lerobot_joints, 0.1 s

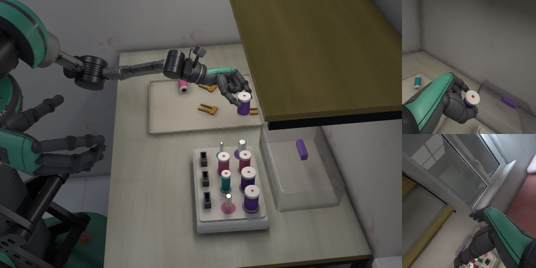R joints 53 41 1 139 52 -86 115, 466 -157 506, 51 84 -16, 84 -53 -10, 96, tips 15 -12 123, 21 106 124, 4 106 125, -13 107 122, -28 104 102. L joints 23 33 -3 105 7 -60 98, 644 350 165, 73 -36 -58, -44 -90 1, 21, tips 15 -21 124, 15 -69 125, 6 -45 63, -10 -42 57, -21 -41 51. Torso joints 222. Base. Camera 790 -550 946, -21 67 -71, 96 27 -3
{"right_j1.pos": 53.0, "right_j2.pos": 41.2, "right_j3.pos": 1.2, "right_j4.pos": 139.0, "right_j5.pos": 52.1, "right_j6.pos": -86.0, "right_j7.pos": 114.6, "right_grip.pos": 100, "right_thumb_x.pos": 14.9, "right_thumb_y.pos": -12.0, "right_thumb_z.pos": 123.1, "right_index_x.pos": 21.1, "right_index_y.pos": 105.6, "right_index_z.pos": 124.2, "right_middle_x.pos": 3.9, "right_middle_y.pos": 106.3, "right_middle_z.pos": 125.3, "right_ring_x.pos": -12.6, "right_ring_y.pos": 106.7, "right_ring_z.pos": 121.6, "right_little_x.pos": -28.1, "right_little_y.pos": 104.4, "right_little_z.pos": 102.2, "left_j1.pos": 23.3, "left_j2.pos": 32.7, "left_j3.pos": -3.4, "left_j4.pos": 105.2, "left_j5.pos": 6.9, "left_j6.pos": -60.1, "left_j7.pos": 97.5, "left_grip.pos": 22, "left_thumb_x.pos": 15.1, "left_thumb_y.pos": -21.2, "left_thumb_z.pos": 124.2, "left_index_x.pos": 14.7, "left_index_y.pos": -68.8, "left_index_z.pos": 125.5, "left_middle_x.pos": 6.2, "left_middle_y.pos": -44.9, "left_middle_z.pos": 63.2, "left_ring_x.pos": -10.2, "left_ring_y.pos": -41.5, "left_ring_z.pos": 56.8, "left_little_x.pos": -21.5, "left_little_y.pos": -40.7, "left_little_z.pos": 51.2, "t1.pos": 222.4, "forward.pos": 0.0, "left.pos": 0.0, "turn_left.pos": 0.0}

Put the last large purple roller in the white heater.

{"right_j1.pos": 52.7, "right_j2.pos": 41.2, "right_j3.pos": 1.2, "right_j4.pos": 139.0, "right_j5.pos": 52.1, "right_j6.pos": -85.9, "right_j7.pos": 114.5, "right_grip.pos": 100, "right_thumb_x.pos": 14.9, "right_thumb_y.pos": -12.0, "right_thumb_z.pos": 123.1, "right_index_x.pos": 21.1, "right_index_y.pos": 105.6, "right_index_z.pos": 124.3, "right_middle_x.pos": 3.9, "right_middle_y.pos": 106.3, "right_middle_z.pos": 125.3, "right_ring_x.pos": -12.6, "right_ring_y.pos": 106.7, "right_ring_z.pos": 121.6, "right_little_x.pos": -28.1, "right_little_y.pos": 104.3, "right_little_z.pos": 102.2, "left_j1.pos": 27.3, "left_j2.pos": 29.4, "left_j3.pos": -8.4, "left_j4.pos": 106.3, "left_j5.pos": 3.7, "left_j6.pos": -63.8, "left_j7.pos": 98.6, "left_grip.pos": 6, "left_thumb_x.pos": 16.1, "left_thumb_y.pos": -32.2, "left_thumb_z.pos": 122.5, "left_index_x.pos": 17.0, "left_index_y.pos": -58.0, "left_index_z.pos": 123.4, "left_middle_x.pos": 6.3, "left_middle_y.pos": -45.6, "left_middle_z.pos": 62.4, "left_ring_x.pos": -10.5, "left_ring_y.pos": -41.6, "left_ring_z.pos": 56.8, "left_little_x.pos": -21.4, "left_little_y.pos": -41.5, "left_little_z.pos": 50.4, "t1.pos": 223.1, "forward.pos": 0.0, "left.pos": -0.1, "turn_left.pos": 0.0}
